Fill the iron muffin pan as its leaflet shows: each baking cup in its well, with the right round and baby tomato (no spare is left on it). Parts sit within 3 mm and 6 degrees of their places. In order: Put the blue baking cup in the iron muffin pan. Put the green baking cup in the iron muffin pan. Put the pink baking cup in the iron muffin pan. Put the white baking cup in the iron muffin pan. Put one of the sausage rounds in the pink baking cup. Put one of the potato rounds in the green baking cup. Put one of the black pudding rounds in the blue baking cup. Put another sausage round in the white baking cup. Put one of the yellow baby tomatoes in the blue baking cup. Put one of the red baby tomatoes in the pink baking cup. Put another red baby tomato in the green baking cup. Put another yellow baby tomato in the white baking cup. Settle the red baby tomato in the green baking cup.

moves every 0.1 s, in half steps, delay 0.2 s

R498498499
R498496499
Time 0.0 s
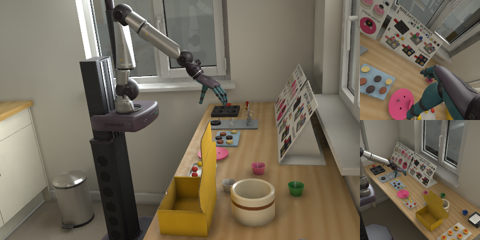C518 R531610650500600500593500464096t515488623i521606624m504606625r487607622l472604602e437505678

R498486499e500488500
R497474500e500474500
R497456500e500458500
R496442499e496448499
R497432498e493442499
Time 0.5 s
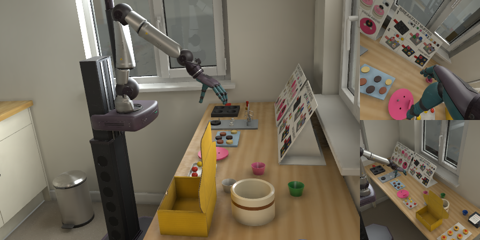C518 R531607650500600500593500464096t515488623i521606624m504606625r487607622l472604602e437502678

R497430498e493440499
R498434499e497440500
R497438500e500440500
R497440500e500440500
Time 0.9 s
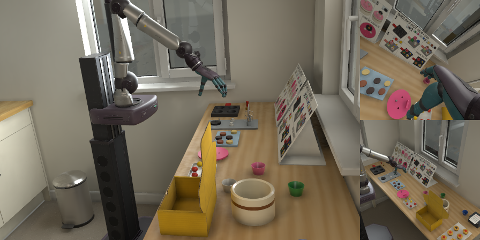C518 R531598649500600500593500464096t515488623i521606624m504606625r487607622l472604602e436493678

R497442500e500440500
R498442499e500442500
R498442499e500444500
R498442499e500444500
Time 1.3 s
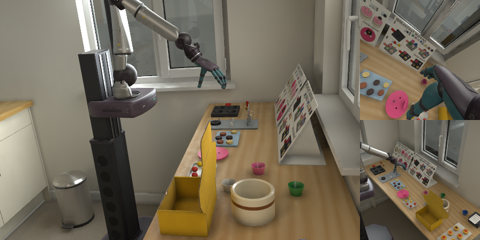C518 R531587650500600500593500464096t515488623i521606624m504606625r487607622l472604602e436484678

R498442499e500444500
R497442500e500444500
R497442500e500444500
R497444500e500442500
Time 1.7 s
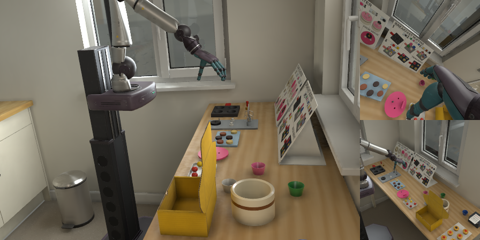C518 R531579649500600500593500464096t515488623i521606624m504606625r487607622l472604602e436475678

R498448499e506442499
R498460499e512446502
R497474498e510464500
hold
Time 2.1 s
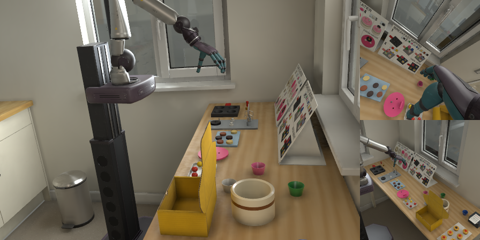C518 R531571650500600500593500464096t515488623i521606624m504606625r487607622l472604602e436467678

hold
hold
hold
B501499500
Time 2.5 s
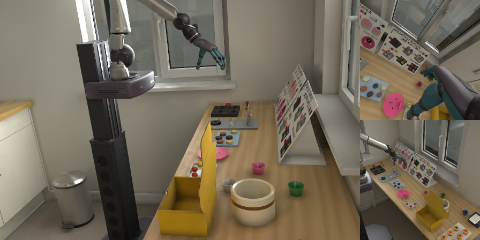C518 R531569649500600500593500464096t515488623i521606624m504606625r487607622l472604602e437464678

B504494501
B510486502
B517477502
B523469503
B528463504
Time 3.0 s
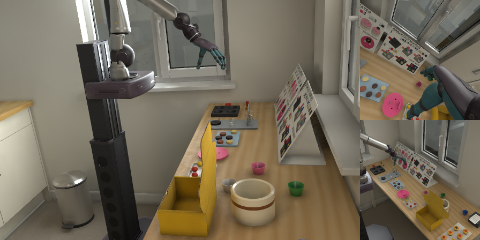C518 R532569646500600500594500465096t515488623i521606624m504606625r487607622l472604602e438464672

B533457505
B536452505
B539448506
R500500497 B541446506
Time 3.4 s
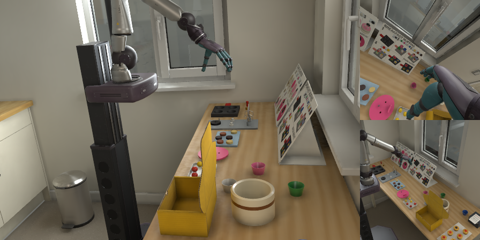C518 R539569624500600500594500466096t515488623i521606624m504606625r487607622l472604602e445464651

B542445506
B541446506
B540447506
B538450506
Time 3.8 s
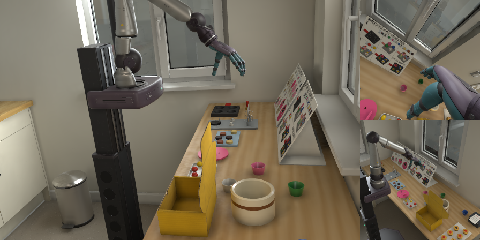C518 R548569601500600500595500467096t515488623i521606624m504606625r487607622l472604602e454464623

B535453505
B531459505
B526465504
B521472503
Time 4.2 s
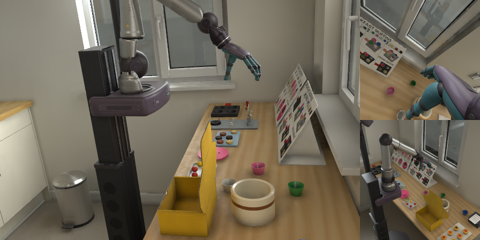C518 R557569578500600500595500469096t515488623i521606624m504606625r487607622l472604602e462464600

B515479502
B509488501
hold
hold
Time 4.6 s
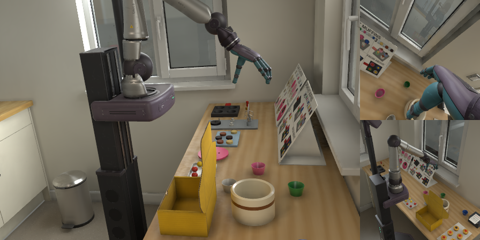C518 R561569565500600500595500470096t515488623i521606624m504606625r487607622l472604602e465464589

B500500500
Rm500497500
Ri498500500m500480498r500487501l500497502
Ri496500500m500453483r500460494l502476507
